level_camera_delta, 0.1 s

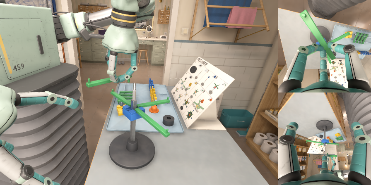R -158 204 208, 30 82 49, -53 -29 80, 142, tips 0 -82 147, 71 41 146, -71 41 146. L -58 162 438, -13 98 15, -66 -20 73, 9, tips 0 18 145, 6 -8 142, -5 -8 142. Base. Camera 471, 2 43 90, 100 -5 0

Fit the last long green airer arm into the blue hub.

R500500500t500499500i500499500m500500500 L501553475498511500499t500475486i482516484m519516484 B500500500
